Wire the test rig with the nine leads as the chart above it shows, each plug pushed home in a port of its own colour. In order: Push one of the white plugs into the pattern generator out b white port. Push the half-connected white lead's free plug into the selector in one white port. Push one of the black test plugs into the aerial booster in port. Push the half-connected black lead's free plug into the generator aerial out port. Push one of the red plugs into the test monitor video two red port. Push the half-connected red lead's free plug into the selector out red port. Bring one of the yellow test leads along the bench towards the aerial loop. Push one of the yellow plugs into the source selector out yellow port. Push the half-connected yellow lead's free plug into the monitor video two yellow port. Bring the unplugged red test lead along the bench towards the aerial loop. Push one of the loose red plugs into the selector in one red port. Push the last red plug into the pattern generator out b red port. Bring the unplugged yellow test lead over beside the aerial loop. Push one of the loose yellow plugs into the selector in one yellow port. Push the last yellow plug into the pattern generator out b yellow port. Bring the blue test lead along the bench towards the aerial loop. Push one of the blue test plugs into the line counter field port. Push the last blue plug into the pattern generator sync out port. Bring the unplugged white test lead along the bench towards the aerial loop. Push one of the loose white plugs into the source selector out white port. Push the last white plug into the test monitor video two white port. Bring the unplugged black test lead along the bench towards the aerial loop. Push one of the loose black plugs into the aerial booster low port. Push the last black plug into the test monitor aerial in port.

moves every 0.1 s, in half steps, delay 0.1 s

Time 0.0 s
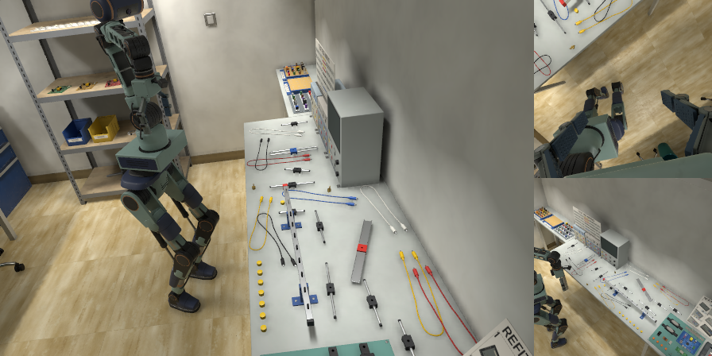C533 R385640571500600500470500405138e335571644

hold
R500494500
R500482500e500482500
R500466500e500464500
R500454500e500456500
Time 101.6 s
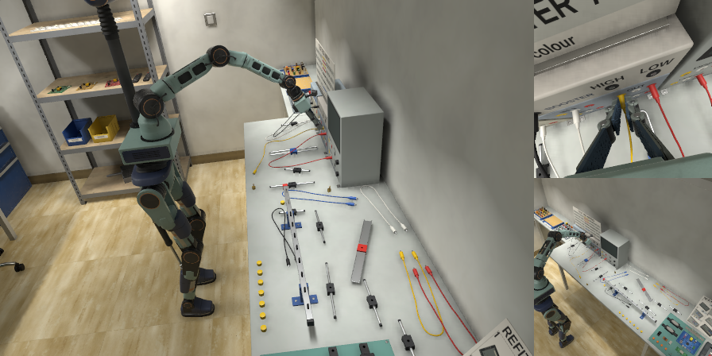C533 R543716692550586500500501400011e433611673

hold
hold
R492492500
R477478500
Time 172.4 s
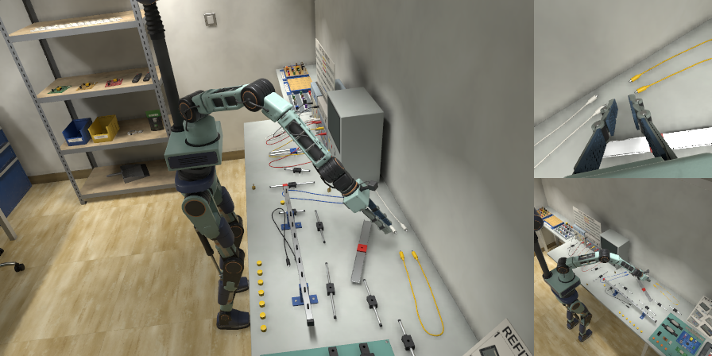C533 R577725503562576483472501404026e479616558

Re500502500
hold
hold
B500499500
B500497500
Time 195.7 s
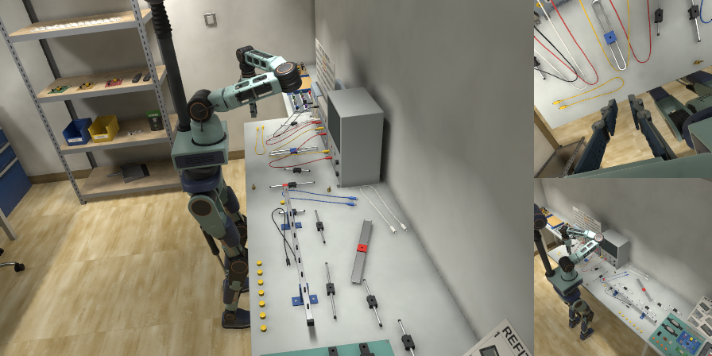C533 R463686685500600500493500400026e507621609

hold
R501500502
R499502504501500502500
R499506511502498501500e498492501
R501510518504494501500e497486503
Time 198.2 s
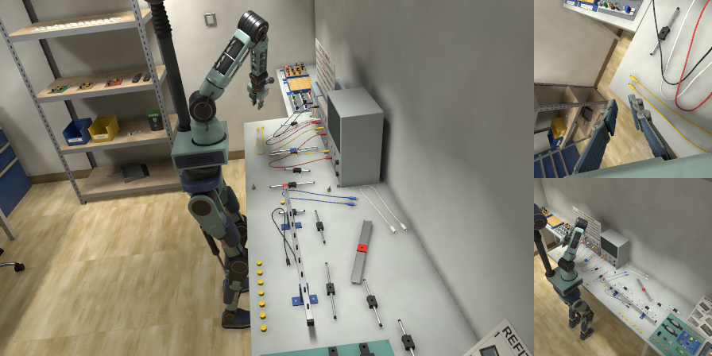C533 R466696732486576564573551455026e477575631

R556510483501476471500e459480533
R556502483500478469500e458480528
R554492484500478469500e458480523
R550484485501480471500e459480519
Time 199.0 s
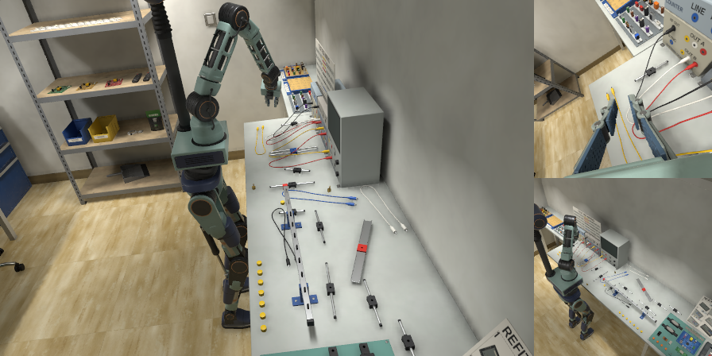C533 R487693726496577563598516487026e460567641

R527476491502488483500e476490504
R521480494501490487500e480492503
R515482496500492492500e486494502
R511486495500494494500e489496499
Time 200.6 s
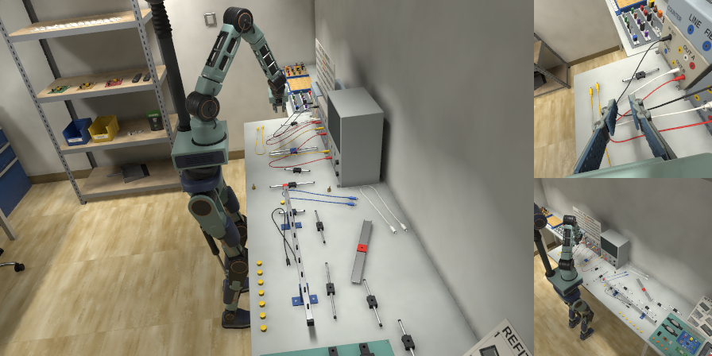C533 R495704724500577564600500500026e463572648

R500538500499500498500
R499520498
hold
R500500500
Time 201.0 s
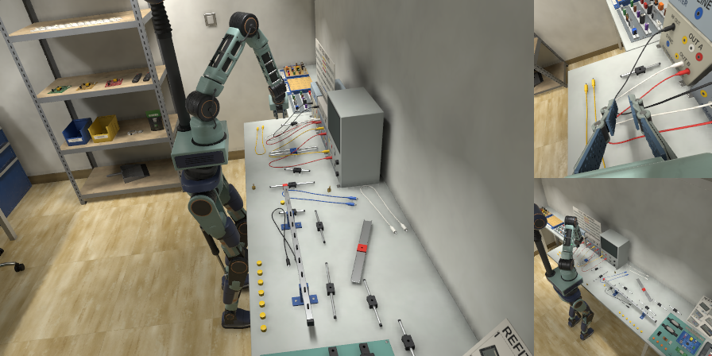C533 R495711723500577564600499500026e468578652

R500500500
hold
B498503500
B494509500
B489516500
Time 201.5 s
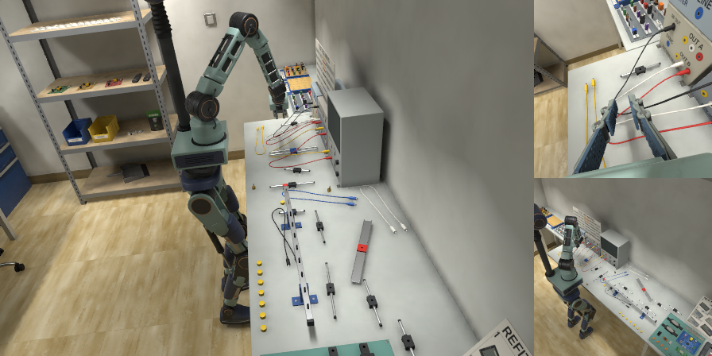C533 R495711724500577564600500500026e468578653

B485522499
B482527499
B480531499
B478533499
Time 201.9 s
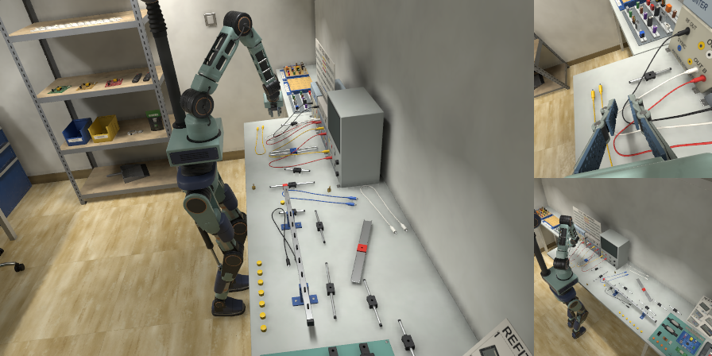C533 R488711734501577564600500500026e461578661

B477534499
B477534499
B478532499
B480530500
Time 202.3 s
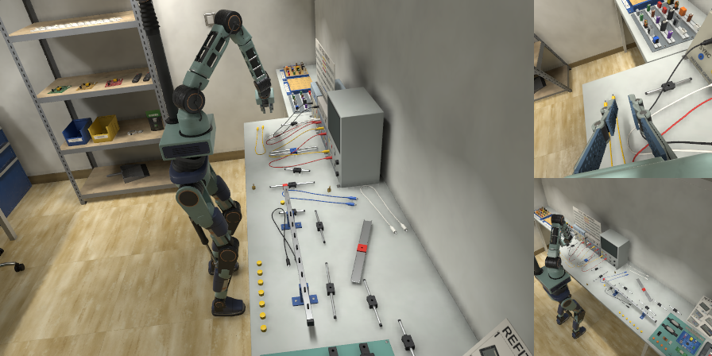C533 R477711748501577564600499499026e450578675

B482526500
B486521499
B490516499
B494510500
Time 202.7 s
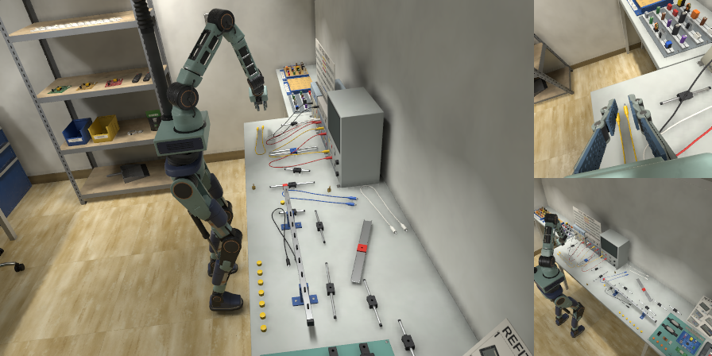C533 R469711758501577564600499499026e442578686

hold
hold
hold
hold
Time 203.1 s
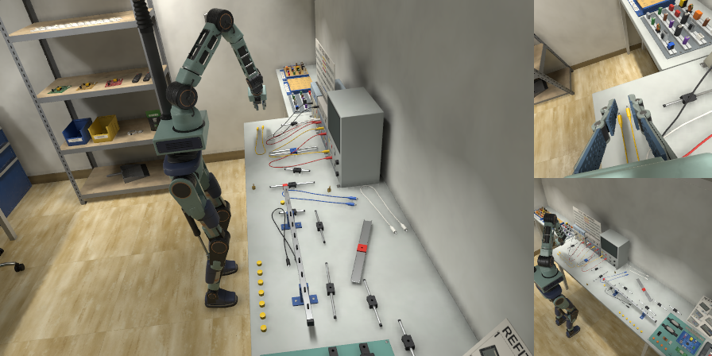C533 R468711759501577564600499499026e440578689

hold
hold
R500518500
R498538501
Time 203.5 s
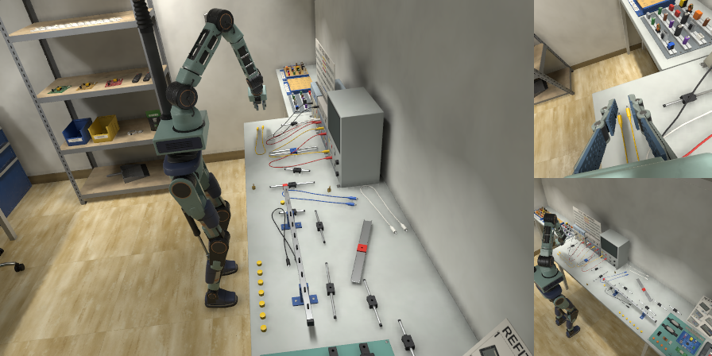C533 R468711759501577564600499499026e440578688

R498558501
R500566500
R500558500501502502500
R500540500
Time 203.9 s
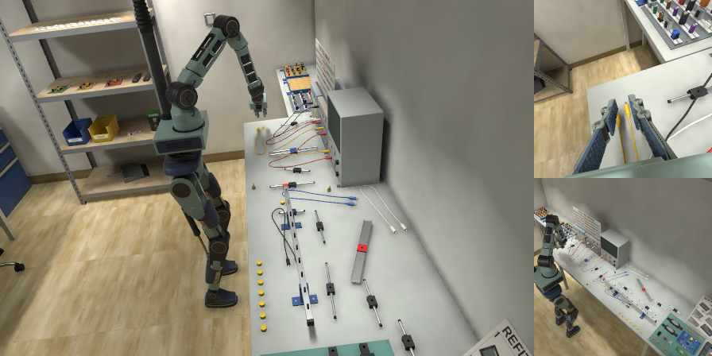C533 R468724759501577564600500499026e445586694

R499522498
hold
hold
hold
R500518500500500500493
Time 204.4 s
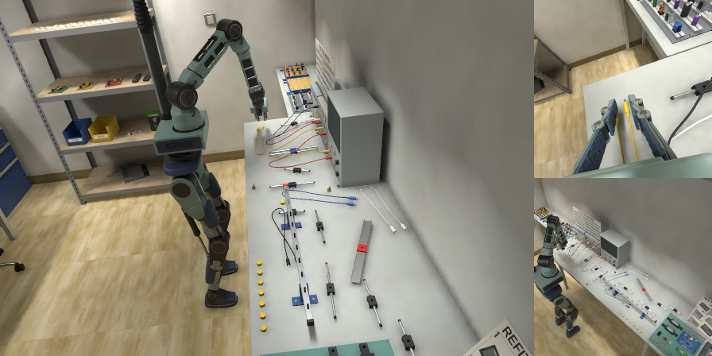C533 R468728759501577564600500498026e448590696

R499538502
R499548502499500498500
R498550501e508542529
R500540500e506536523
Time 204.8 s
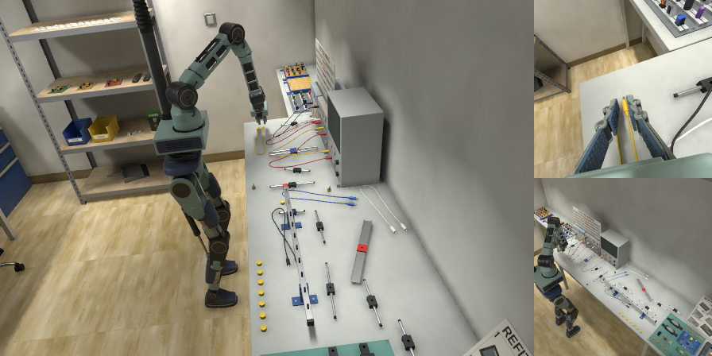C533 R468735759501577564600500499019e450596699

R500530500
R500516500500500500500
hold
hold
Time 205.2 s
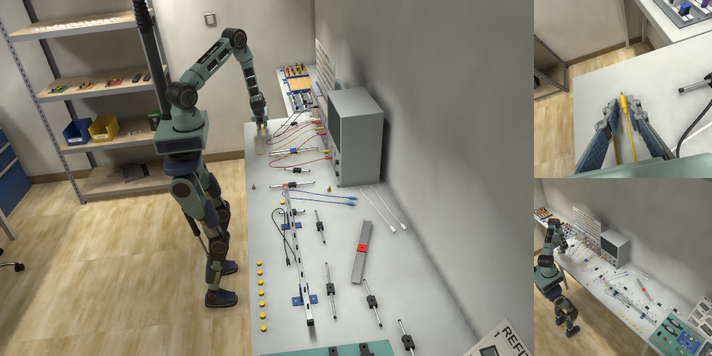C533 R468741759501576565600499499019e451602703

R500506500498500501481
hold
hold
hold
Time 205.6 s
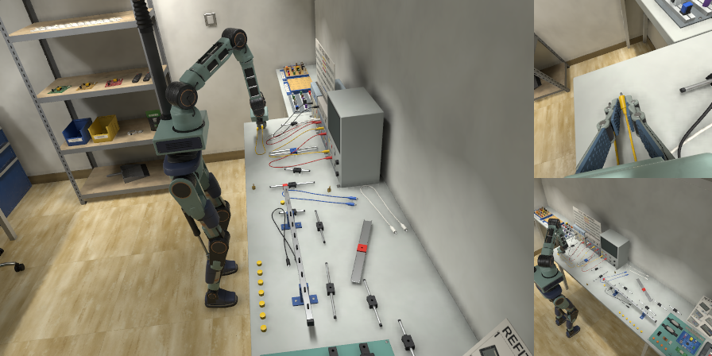C533 R467741760501576564600500499012e451602702

hold
hold
hold
hold
R504486491
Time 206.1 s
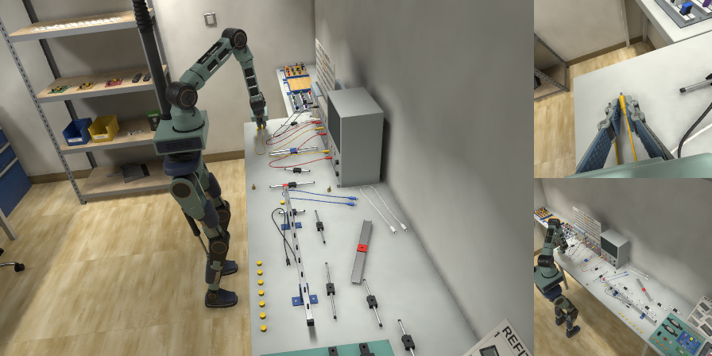C533 R467741760501576564600500499011e451602703

R506462482500502500500
R509430479500508500500
R516410475500516500500
R536396478500532500500e446408458
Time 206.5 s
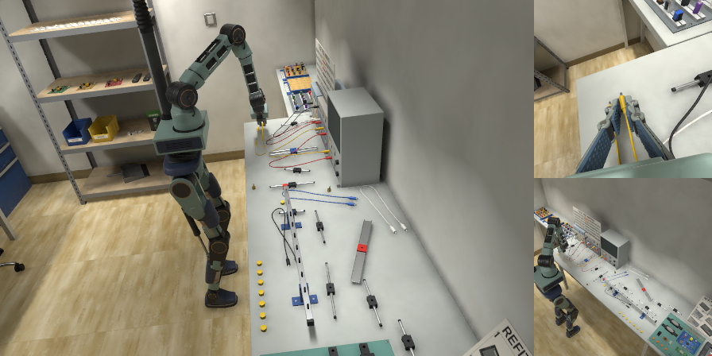C533 R469733756503577564600500496011e449594698

R551390483500548500500e430410462
R558388485498556501500e422414460
R561392486498556501500e421426465
R566400485500558500500
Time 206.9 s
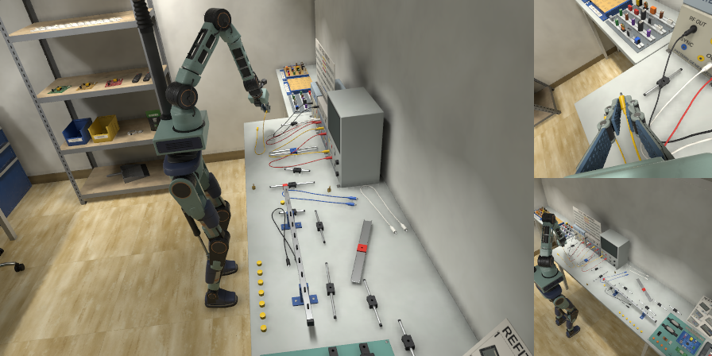C533 R478710752523577560594500465011e436575689

R566416485500560500500
R566440483500558500500
R569464480500558500500
R574496477499558498500
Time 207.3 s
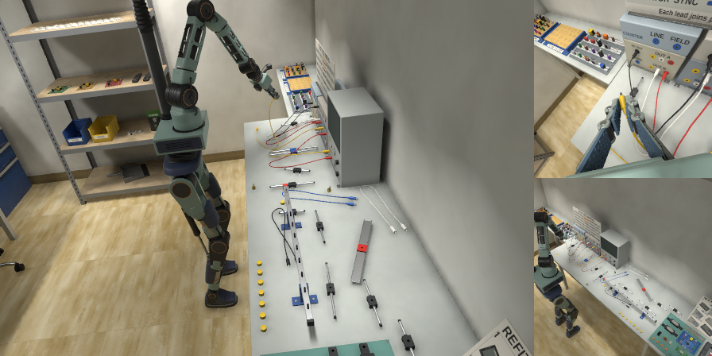C533 R493692748545577545570500429011e420566687

R576526474499558498500
R581556471499558498500
R586576463498556499500
R585580447498548499500
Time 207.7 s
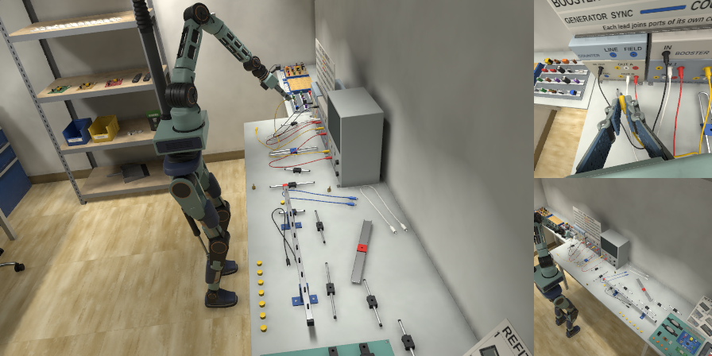C533 R509696742559578522534501406011e414575705

R578570436499536498500
R573554429499520498500
R563540438
R548532463
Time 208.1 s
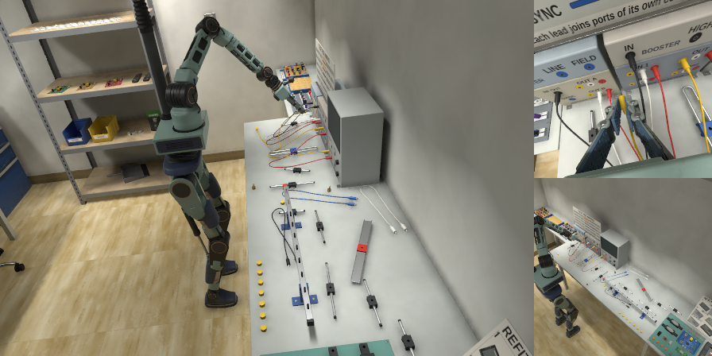C533 R526710730563578504506500400011e422592717

R536526487
R520516499
hold
hold
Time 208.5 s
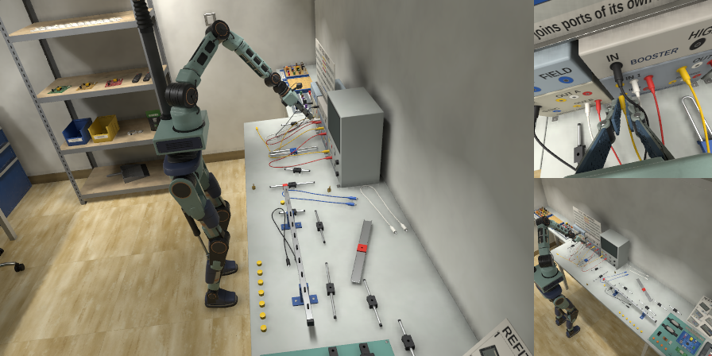C533 R534716725563578504506499400011e431596715

hold
hold
R510502499501502498500
R521502501501504496500
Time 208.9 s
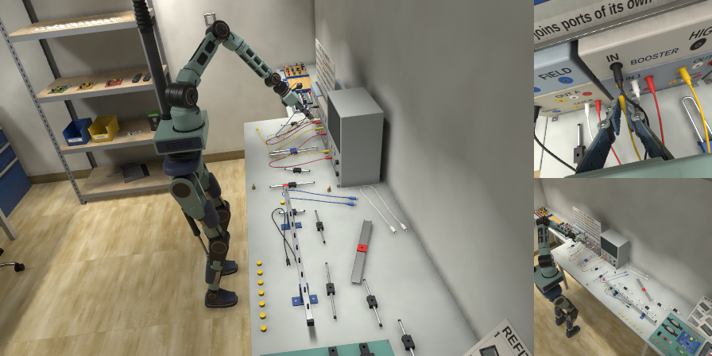C533 R534716725563578504507499400011e432596715

R521502501501502496500
R515500502
R515498500
R517498502
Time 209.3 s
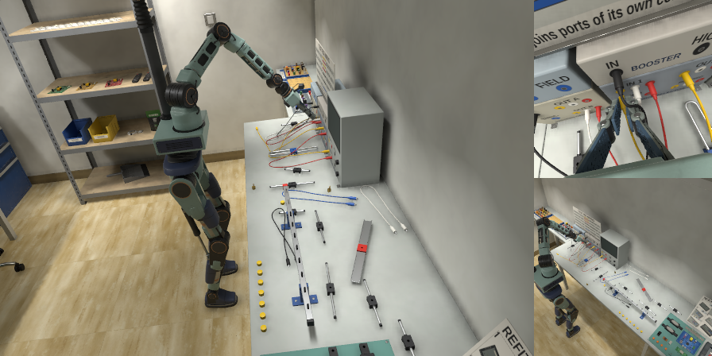C533 R538716725565576503505500400011e433598716

R519498501499500498500
R525498502501500496500
R528496503500500494500
R532494504
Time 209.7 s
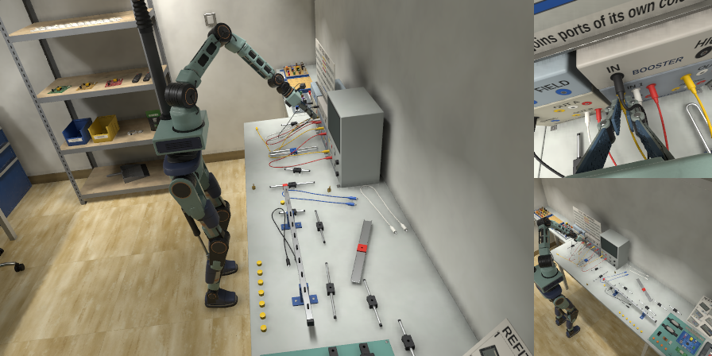C533 R539716725565576503505500400011e434599716

hold
R521494503
R513494501
R502496501500500500500
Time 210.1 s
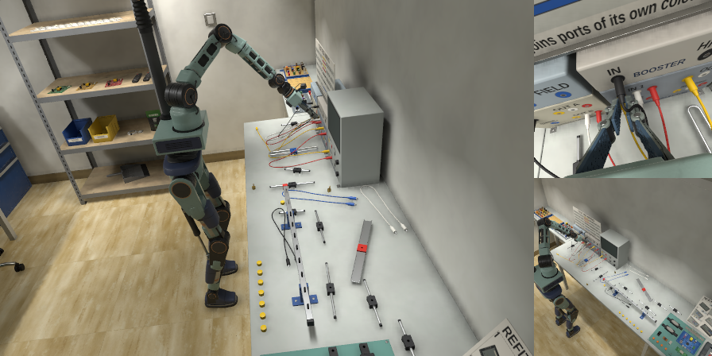C533 R541716725566575503505500400011e434600716

R498496501
R496498499
R496498499
R496498499499500502500
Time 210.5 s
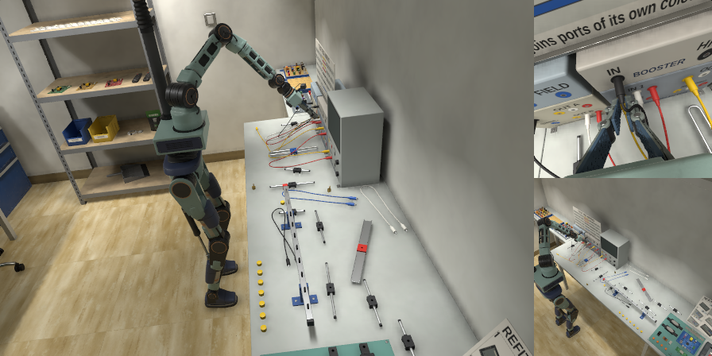C533 R541716725566575504505500400011e434600716

hold
hold
R496498499499500502510
R494498500499500502508
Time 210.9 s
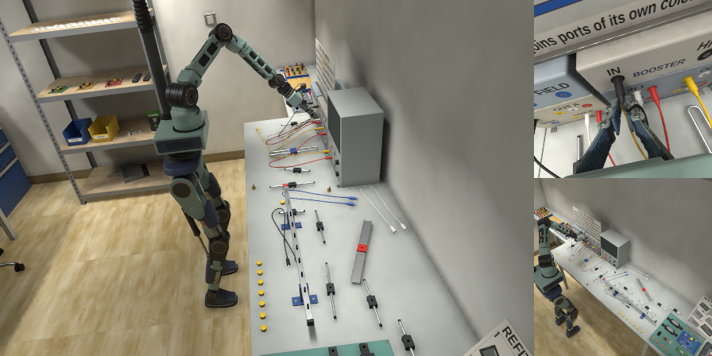C533 R541716725566575504505500400011e434600716

hold
hold
R492494500
R475482498
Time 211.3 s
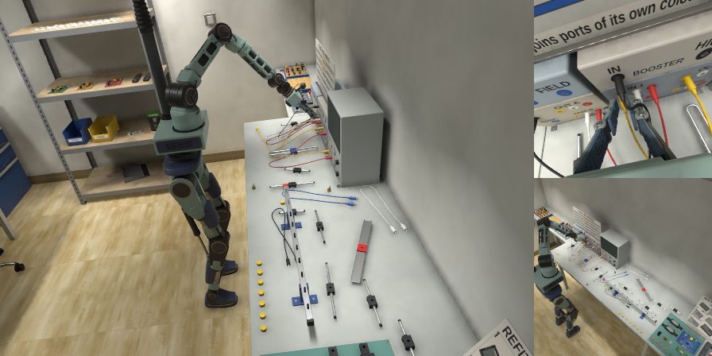C533 R540716725565576503505500400021e434599716

R460460498500500500507
R454436498
R451414502500496500500
R453400510499488502500
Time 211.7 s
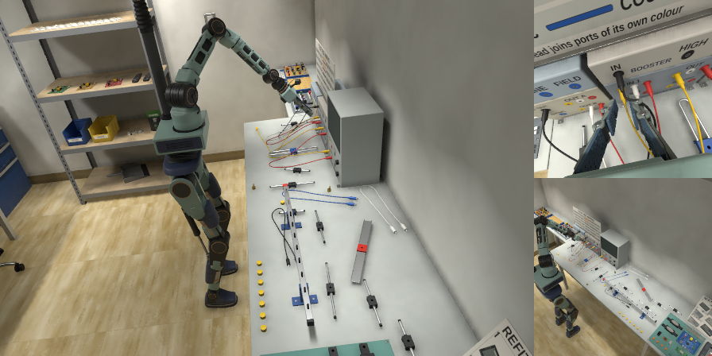C533 R532707725565576504505500400026e426591714

R440414524497476503500
R413448539497460503500
R388480554495448505500
R384494555495444505500
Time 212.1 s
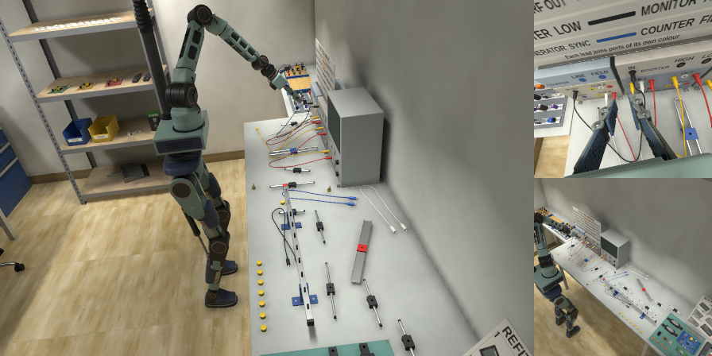C533 R517691730562577515524499403026e415574702

R381500558497444505500
R379502558498444507500
R379502558496442507500
R378502556496442507500
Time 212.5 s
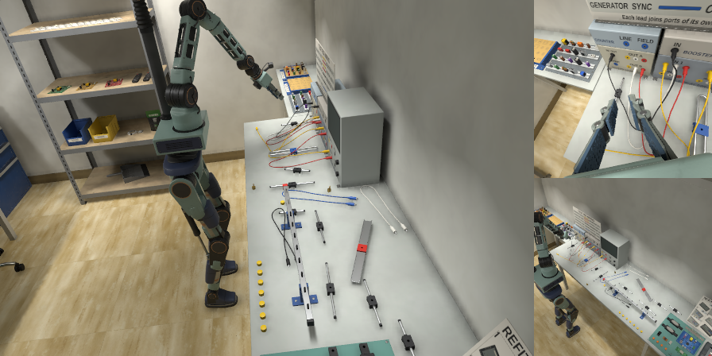C533 R492690742549580535560498420026e413564688

R389512551496444507500
R402528546495442505500
R425550536495444505500e580526483
R449572526497446505500e600544495
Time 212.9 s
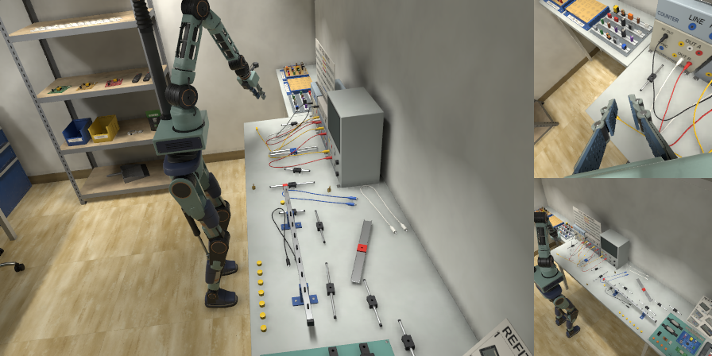C533 R468693753528583548588498453026e420562678

R469586516497450505500e615562499
R486592508497454503500e619574496
R496590501497460503500e613582489
R498588499497462503500
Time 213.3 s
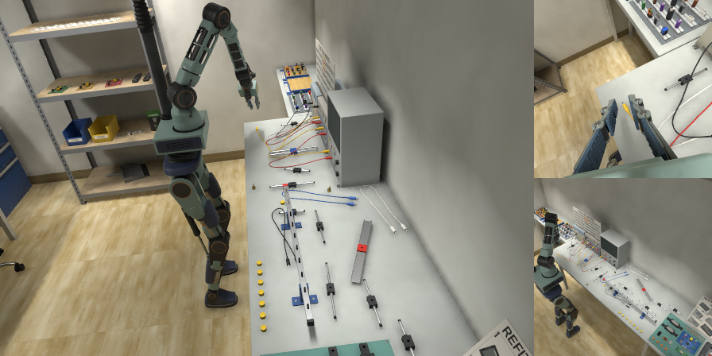C533 R460710757507585552599499489026e441574679

R499576498498468501500
R502558499498476501500
R500534500498486501500
R502514499500494500500
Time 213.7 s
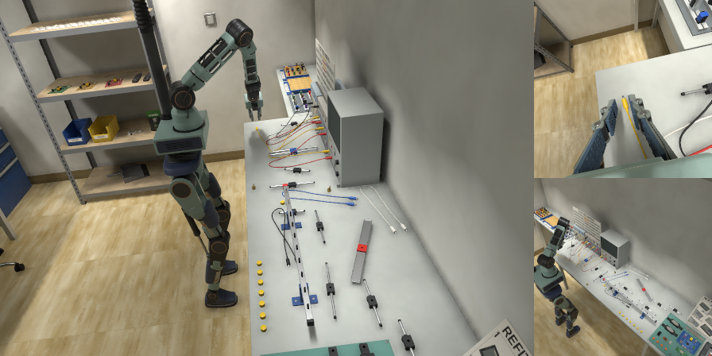C533 R459726757494586550599500513026e462592673

hold
hold
hold
R500518500
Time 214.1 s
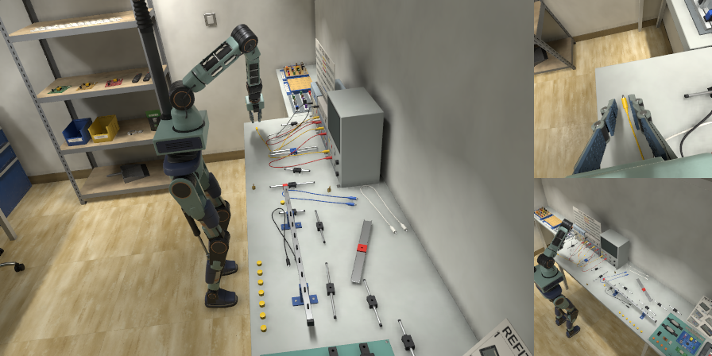C533 R459728757492586550599500516026e465596671

R498538501
R497550503
R497550503498500501500
R498542501
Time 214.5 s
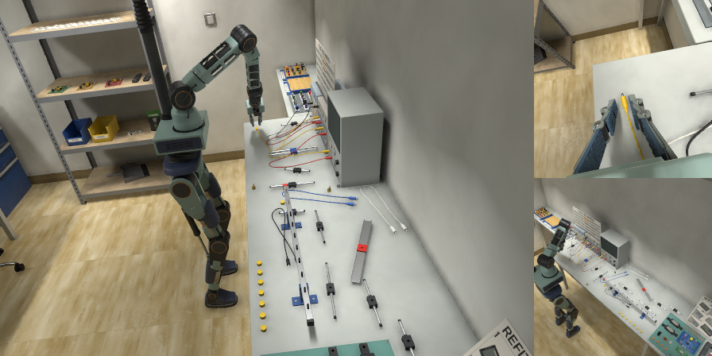C533 R459735757492586550599500516026e463597679

R502528499
R502514499
R500506500
hold
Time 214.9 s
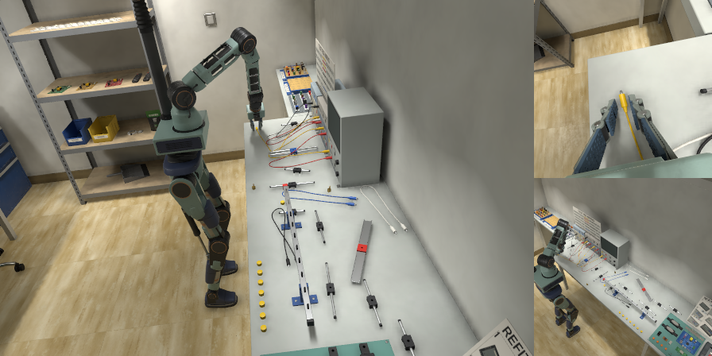C533 R459741757492586550599500516026e463601685

R500506500500500500490
R500506500500500500490
R502506499498500501490
R502506499498500499484
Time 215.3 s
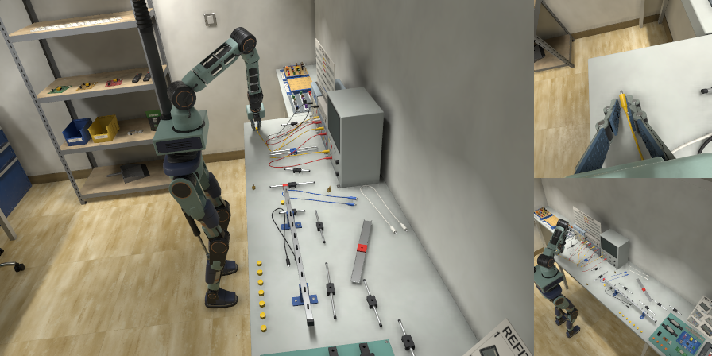C533 R459741757492586550599500516015e462601685

hold
R500504500500500500500
hold
hold
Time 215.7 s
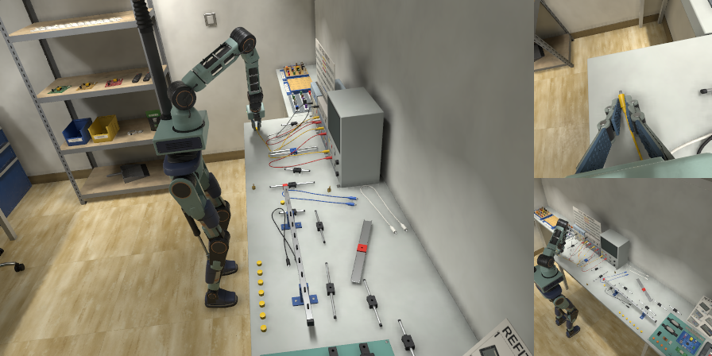C533 R459741757492586550599500516011e462601686

hold
hold
R502486491
R504464484498502501500
R512434482500508500500
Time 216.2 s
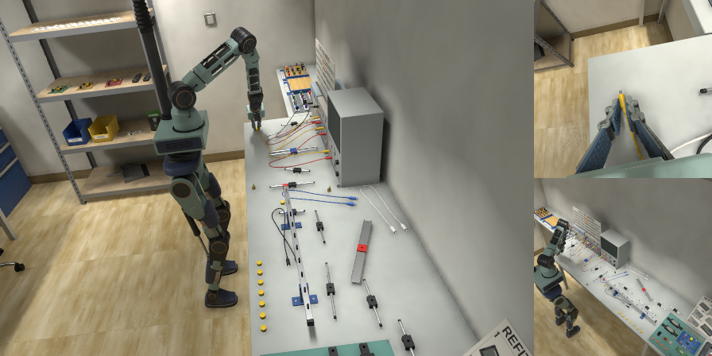C533 R459740756492587549599500516011e462600684

R522418482500516500500
R539408492500530500500
R555406504500544500500
R561408513501552502500
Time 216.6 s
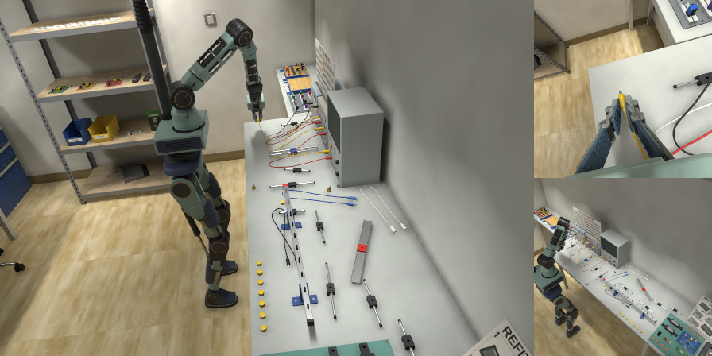C533 R465723753499587550600500503011e459588673

R564414514500554500500
R568420513500556500500
R565434512500556500500
R567454512500556500500
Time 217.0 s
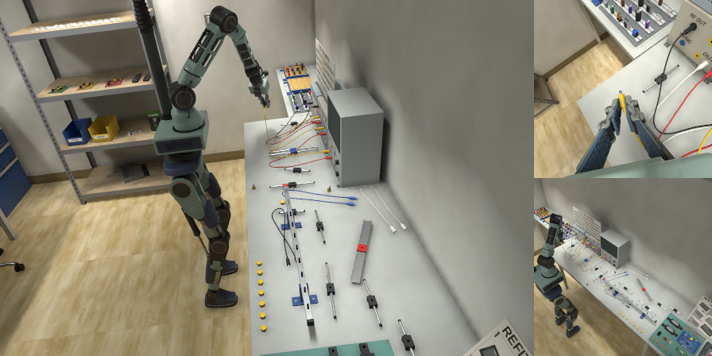C533 R478704756518587546593501463011e444574675

R567474510499554498500
R568496509499554498500e459510573
R570516507499554498500
R571542504499554498500
